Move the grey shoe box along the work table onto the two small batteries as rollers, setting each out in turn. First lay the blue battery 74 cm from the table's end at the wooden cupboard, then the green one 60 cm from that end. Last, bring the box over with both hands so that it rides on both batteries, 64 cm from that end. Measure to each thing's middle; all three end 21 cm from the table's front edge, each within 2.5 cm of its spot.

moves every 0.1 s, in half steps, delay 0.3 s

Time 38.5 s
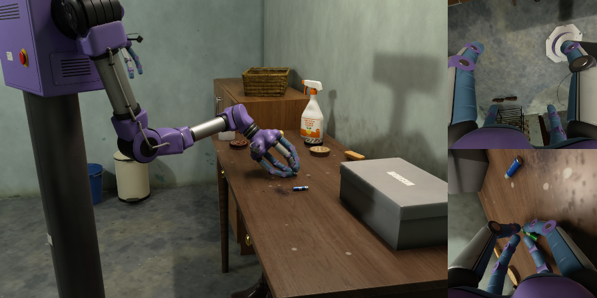C518 R556626578571567477477553582018t500481679i518498679m498519679r481500679 L381550693500600500568500427195t500610679i610500679m500390679r390500679

R500504498i497504501m503498501
R500498498500498500500m504498501r498500502
R500490498500492500500i497505500
R498486500500484500500i497505499m505497499
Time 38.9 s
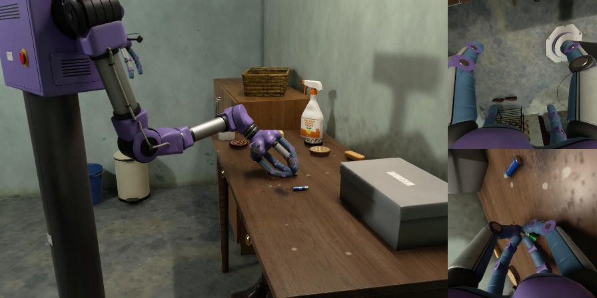C518 R556626578571567477477553582013t500485678i518497678m497517679r485500678 L381550693500600500568500427195t500610679i610500679m500390679r390500679

R496486499500474500500i496505499
R496492501500466500500i495505498m505495498
R494498501500462500500m505495497
R494502501500462500500i494505497m505494497
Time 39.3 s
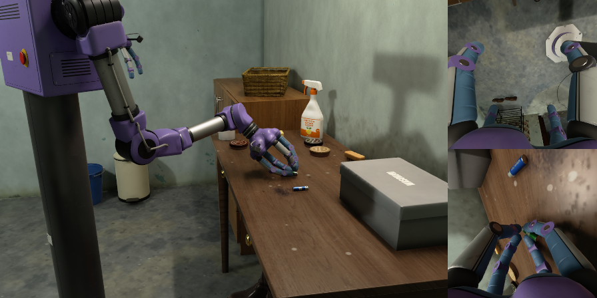C518 R556624578573567483470553580016t500484679i519499681m499519681r484500679 L381550693500600500568500427195t500610679i610500679m500390679r390500679

R494506501502462500500i493505496m505494496
R496510501502468500500i493505495m505493496
R498512500500480500500i492505495
R498512500500490500500m505492496
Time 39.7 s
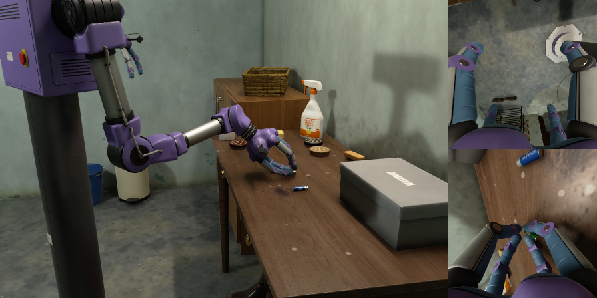C518 R555624579574567502450553569016t500484679i519499681m499519681r484500679 L381550694500600500568500427195t500610679i610500679m500390679r390500679

R500510500m505492496
Rt500490500i503506496m506503496r490500500
R502504500i505507496m507505496
R504500499i507508497m507507497
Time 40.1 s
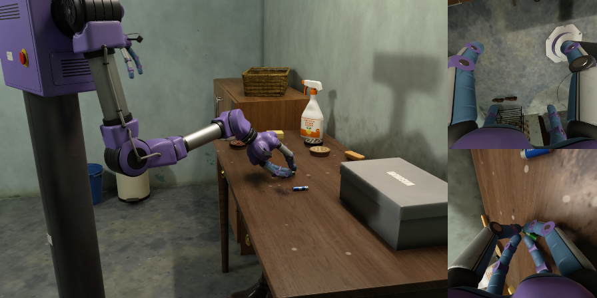C518 R554626580573567512442553562015t500484679i518498679m498518679r484500679 L381550694500600500568500427195t500610679i610500679m500390679r390500679

R504494499i506507499m506507499
R504490501t500490500i516505500m505516500r489500500
R508484501500500500500t500489500i518503501m503518501r489500500
R508486501i517501502m501517502
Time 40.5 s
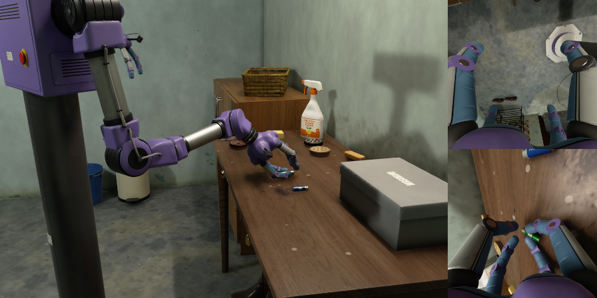C518 R555625580573567513442553562029t500474679i522502675m501523675r475500679 L381550693500600500568500427195t500610679i610500679m500390679r390500679

R506492501i510498503m499510503
Ri502497503m498502503
Ri499497503m497499503
Ri498496502m496498502
